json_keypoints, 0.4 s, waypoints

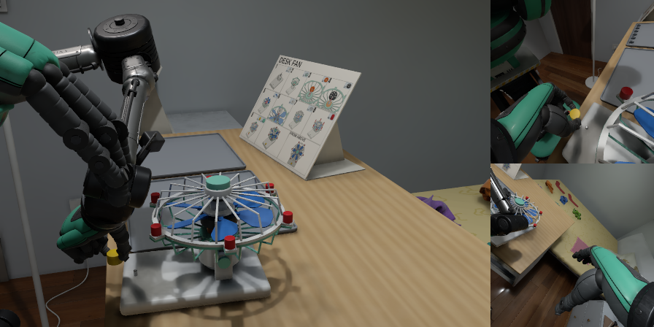R 420 -239 322, 0 0 -100, 91 42 0, 96, tips 15 -12 123, 21 106 124, 4 106 125, -13 107 122, -28 104 102. L 354 103 69, 16 38 -91, 93 -37 0, 10, tips 15 -29 124, 16 -63 125, 7 -45 63, -10 -42 56, -22 -41 51. Base. Camera 574 -510 442, -2 94 -34, 100 2 -1
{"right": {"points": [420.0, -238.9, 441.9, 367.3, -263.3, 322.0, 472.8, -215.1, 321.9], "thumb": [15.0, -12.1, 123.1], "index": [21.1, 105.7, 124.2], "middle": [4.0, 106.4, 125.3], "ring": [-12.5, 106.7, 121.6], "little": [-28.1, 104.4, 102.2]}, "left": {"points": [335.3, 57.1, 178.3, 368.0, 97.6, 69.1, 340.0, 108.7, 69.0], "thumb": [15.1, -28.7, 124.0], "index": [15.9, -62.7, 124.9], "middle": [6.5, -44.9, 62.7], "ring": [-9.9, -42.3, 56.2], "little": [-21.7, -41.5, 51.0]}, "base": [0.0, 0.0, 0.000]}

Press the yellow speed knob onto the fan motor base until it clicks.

{"right": {"points": [419.6, -239.1, 441.7, 366.9, -263.5, 321.7, 472.4, -215.2, 321.6], "thumb": [14.9, -12.0, 123.1], "index": [21.1, 105.6, 124.3], "ring": [-12.6, 106.7, 121.6]}, "left": {"points": [349.1, 70.7, 165.7, 388.6, 102.7, 56.5, 373.1, 115.4, 56.5], "thumb": [16.2, -39.9, 121.2], "index": [17.3, -52.9, 121.8], "middle": [6.5, -44.9, 62.6], "ring": [-10.0, -42.5, 56.0], "little": [-20.9, -40.6, 51.6]}, "base": [0.0, -0.1, 0.000]}
